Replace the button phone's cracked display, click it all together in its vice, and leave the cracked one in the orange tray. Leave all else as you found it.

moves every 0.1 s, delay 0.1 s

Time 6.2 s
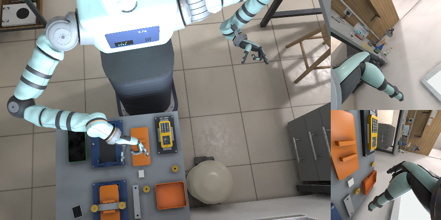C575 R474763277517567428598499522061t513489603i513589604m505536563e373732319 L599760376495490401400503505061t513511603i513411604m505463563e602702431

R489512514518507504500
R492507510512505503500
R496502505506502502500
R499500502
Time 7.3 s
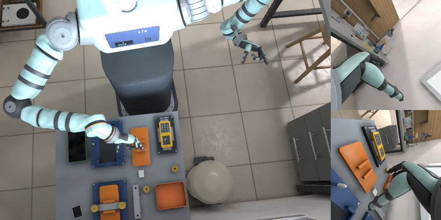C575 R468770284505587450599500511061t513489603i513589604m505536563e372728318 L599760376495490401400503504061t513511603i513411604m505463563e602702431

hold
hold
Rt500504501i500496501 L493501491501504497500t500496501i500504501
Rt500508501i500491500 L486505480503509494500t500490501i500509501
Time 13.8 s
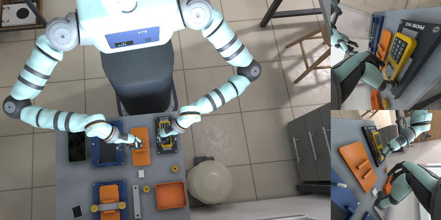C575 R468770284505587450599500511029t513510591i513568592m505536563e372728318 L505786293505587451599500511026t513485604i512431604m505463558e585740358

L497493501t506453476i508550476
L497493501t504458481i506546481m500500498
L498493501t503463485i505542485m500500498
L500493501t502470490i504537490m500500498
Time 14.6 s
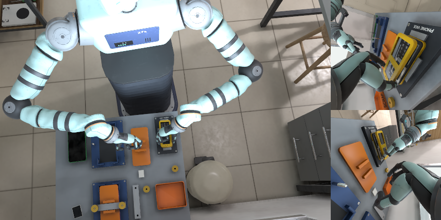C575 R468770284505587450599500511029t513510591i513568592m505536563e372728318 L505780293505587451599501511027t512488604i513432605m505463553e585738357

L500488501t503473493i503528493m500499500
L500493501
Lt503468490i503533490
Lt504463487i504538486
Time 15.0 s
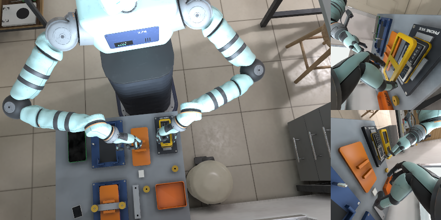C575 R468770284505587450599500511029t513510591i513568592m505536563e372728318 L505776293505587451599500511028t512487604i514432605m505462552e586735356

Lt505458484i506542483
L505498501t503465489i506535489m500499498
L516496503t502472493i505528493
R504496504502500500500 L528495505t501480496i503520496
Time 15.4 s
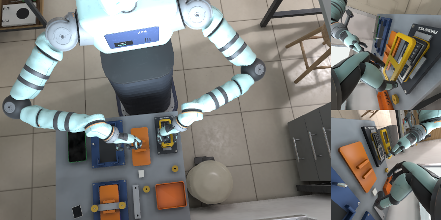C575 R468770284505587450599500511029t513510591i513568592m505536563e372728318 L507776293505587451599501511028t513488604i512433605m505461552e587735357

R512493510505500500500 L538496506t500485498i501515498
R522493516509500501500 L544496506t500486498i500514498m500501501
R530495522511500501500 L546496506e521481528
R535498526512500501500 L545496506t501485498
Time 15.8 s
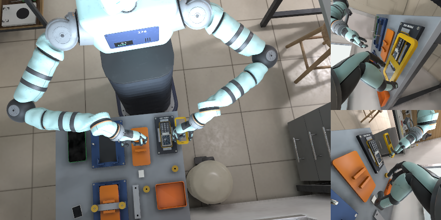C575 R475768289504591459599500511029t513510591i513568592m505536563e377727315 L524775295505587451599501511029t512489605i513433605m505462551e596727366

R537501528513500501500 L542497506500500500500t501483498i501516498m500500501
R537504528513500501500 L536497505t502481497i502518497
R537509527512500501500 L527498504t502479496i502519497
R533514524512500501500 L517498502t502478496i503522496
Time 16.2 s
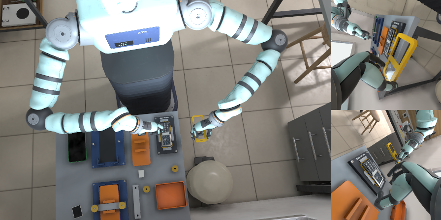C575 R492770301502597478599500510029t513510591i513568592m505536563e392730308 L541774297504587451599501511029t513488605i513433605m505462552e603719377

R526518520512499501500 Lt502476495i502523495
R517519514512500501500 L500498501
R509517507510500501500
R503512503507500500500 Lt502477495
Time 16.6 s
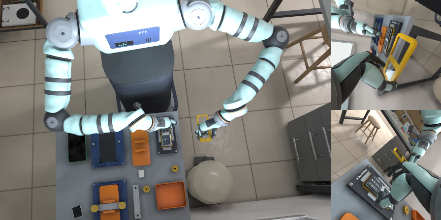C575 R502779309500600496599501510029t513510591i513568592m505536563e406735308 L545774298505587451599501511028t513488605i512433605m505462552e604718379

hold
L499499501
hold
hold
hold
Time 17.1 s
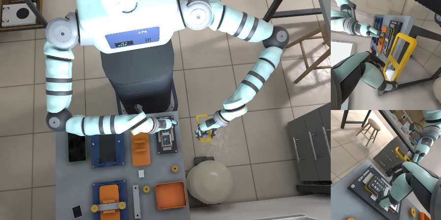C575 R503781310500600500599500510029t513510591i513568592m505536563e407737308 L545774298505587451599501511028t513488605i512433605m505462552e604718380

hold
L498498501
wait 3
R500504501
R500510501 Lt500477495
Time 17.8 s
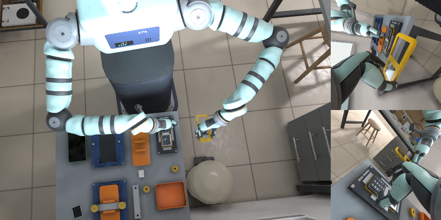C575 R503781310500600500599500510029t513510591i513568592m505536563e407737308 L544774298505587451599501511028t513488605i512433605m505462552e604718379

R500511501
R499508501
R499505501
R499503501
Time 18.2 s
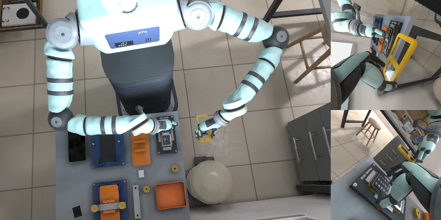C575 R503786310500600500599500510029t513510591i513568592m505536563e407739310 L544774298505587451599501511028t512488604i512433605m505462552e604718379

R499501501
R499500501
hold
R499499500t501506500i500494500
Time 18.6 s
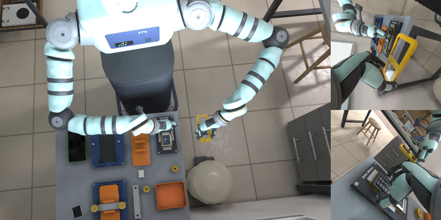C575 R503787310500600500599500510029t513510591i513568592m505536563e407740310 L544774298505587451599501511028t512488604i512433605m505462552e604718379

Rt501511500i501489500
Rt500503500i500498499m500500499
Rt500504499i501496498m500500498
Rt500508498i501492497m500500497
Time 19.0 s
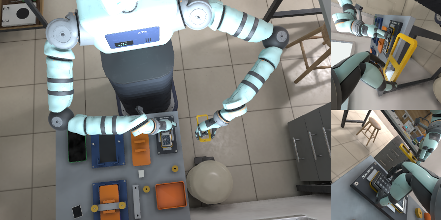C575 R503787310500600500599500510025t513513591i513565592m505536563e407740310 L544774298505587451599501511028t512488604i512433605m505462552e604718379

Rt500509498i501492498m500500497 L499498500
R500498501t501510497i501492498m500500497
R500496501m500500497
R500494501
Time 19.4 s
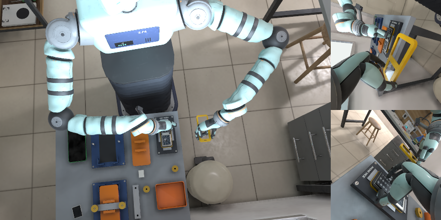C575 R503787310500600500599500510023t513514591i514562591m505536559e407740310 L544774297505587451599501511028t512488604i512433605m505462552e603718379

R499492501t500509498i501492498m500500497
R499490501t500509498i501491498
R499488501m500500497
R499489501
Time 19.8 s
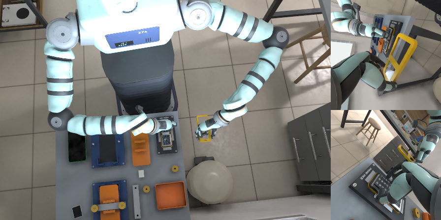C575 R503784310500600500599500510019t514518591i514561591m505536556e407739309 L544774297505587451599501511028t512488604i512433605m505462552e604718379

Rt501509497m500501498
hold
hold
R495489499501500500500
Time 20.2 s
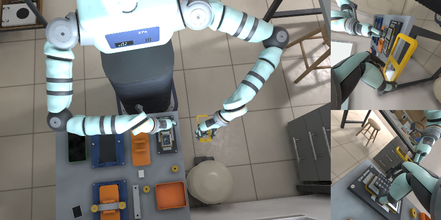C575 R503782310500600500599500510019t514518591i514561592m505537553e407737308 L544774297505587451599501511028t512488604i512433605m505462552e604718379

R491478497
R481474494502499500500
R470475489
R462479485502500500500
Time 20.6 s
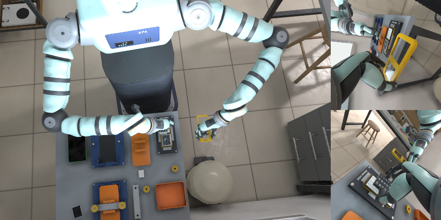C575 R499775308500600502599500511019t514518591i514561592m505537553e403732307 L545774297505587451599501511028t512488604i512433605m505462552e603718379

R457484484502500500500
R454489483502500500500
R453494482502500500500
R453498482502500501500
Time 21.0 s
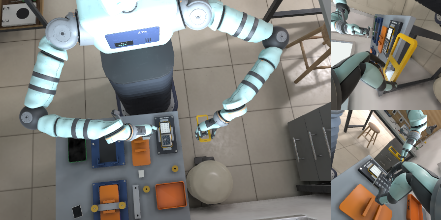C575 R481768301500600504599499511019t514518591i514561592m505537553e387726309 L544774297505587451599501511028t512488604i512433605m505462552e604718379

R453502482503500501500
R454506482
R455510482502500500500
R457516484502500500500
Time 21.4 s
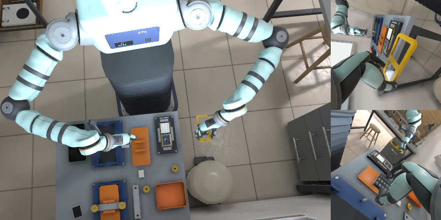C575 R461769293500600507599499511019t514518591i514561592m505537553e372723317 L544774297505587451599501511028t512488604i512433605m505462552e604718379

R460522485502500501500t500509498i502490496
R470525489502500501500
R481525493
R490521497501500501500
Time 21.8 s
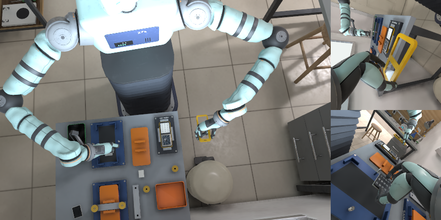C575 R444778286501599511599498511019t514518591i514561591m505537553e366725323 L544774297505587451599501511028t512488604i512433605m505462552e604718379

R496515500501500501500
R499510501
R500506501500500500500
R500503501
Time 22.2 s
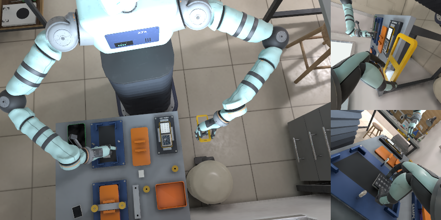C575 R441786285500599513599499511019t514517591i514561591m505537553e366729324 L544774297505587451599501511028t512488604i512433605m505462552e603718379

R500501501t500507498i501493497
R500500501t500502499i500498499
R500500501t500499500i500501500
Rt500498500i500502500
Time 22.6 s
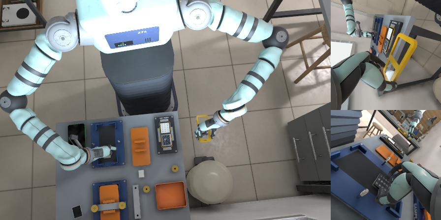C575 R441788285500599513599499511019t514517591i514561591m505537553e367730324 L544774297505587451599501511028t512488604i512433605m505462552e603718379

Rt500497500i500503500
Rt499495500i499505500m500500502
Rt499495500i499505500m500500505
Ri499504500m500499506
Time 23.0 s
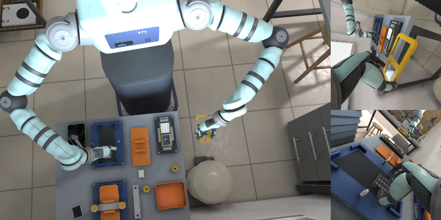C575 R441788285500599513599499511024t514514591i514564591m505537553e367730324 L544774297505587451599501511028t512488604i512433605m505462552e603718379

Rm500499506
R500496501m500500504
R500491501m500500503
R503485502500503500500t501507499i500495500
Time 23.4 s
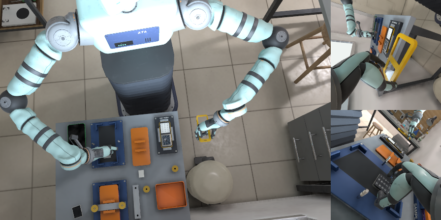C575 R441788285500599513599499511028t513511591i513568591m505536560e367730324 L544774297505587451599501511028t512488604i512433605m505462552e603718379

R508478503499510501500t502512499i501489500
R515474505499517501500t501512499i501488500
R525474508499521501500t501508500i502488500
R533476510498523501500i500495500
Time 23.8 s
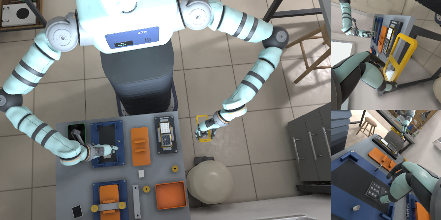C575 R445779286500599512600500496015t514520590i514559591m505536562e364725324 L544774297505587451599501511028t512488604i512433605m505462552e604718379

R538480512498524501500i500495500
R541485513499524501500t500505500i500497500e520503484
R541490513499525501500t499497499i500497499e528510482
R542493512499525501500t500498500i500499500e535513480 Lt503477495i503522496
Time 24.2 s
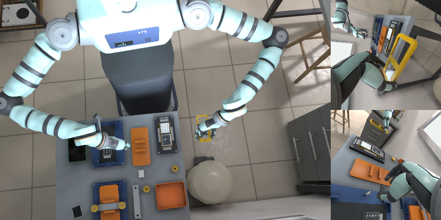C575 R461771291501600509592502462006t515525591i515552592m505536562e370722318 L544774297505587451599501511028t512488604i512433605m505462552e604718379

R542495512498525501500t500502500i500499500e543514480
R542498513498525501500t500503500
R542501513498525501500t500504500
R542506513498525501500t500501499i500498499
